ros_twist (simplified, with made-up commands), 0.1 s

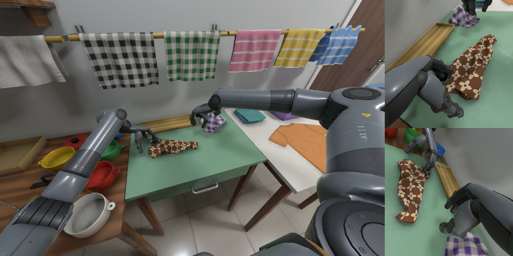R 647 -221 883, 3 5 -100, 70 72 6, 34, tips 17 21 123, 26 72 124, 6 72 124, -13 40 67. L 642 56 816, -40 -18 -90, -69 71 16, 84, tips 17 4 123, 28 -97 125, 6 -97 125, -13 -40 67. Base. Head -17 40. Camera 131 -26 1320, 73 -23 -64, -30 -95 0

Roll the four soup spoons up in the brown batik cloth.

right_twist: {linear: {x: 0.000, y: 0.000, z: 0.000}, angular: {x: 0.00, y: 0.00, z: 0.00}}
right_gripper: {position: 0.034}
right_thumb: {thumb_x: 0.000, thumb_y: 0.000, thumb_z: 0.000}
right_index: {index_x: 0.000, index_y: 0.000, index_z: 0.000}
right_middle: {middle_x: 0.000, middle_y: 0.000, middle_z: 0.000}
right_ring: {ring_x: 0.000, ring_y: 0.000, ring_z: 0.000}
left_twist: {linear: {x: 0.037, y: 0.001, z: -0.002}, angular: {x: 0.00, y: 0.00, z: 0.00}}
left_gripper: {position: 0.085}
left_thumb: {thumb_x: 0.000, thumb_y: 0.000, thumb_z: 0.000}
left_index: {index_x: 0.000, index_y: 0.000, index_z: 0.000}
left_middle: {middle_x: 0.000, middle_y: 0.000, middle_z: 0.000}
left_ring: {ring_x: 0.000, ring_y: 0.000, ring_z: 0.000}
cmd_vel: {linear: {x: 0.000, y: 0.000}, angular: {z: 0.00}}
head: {pan: 0.00, tilt: 0.00}
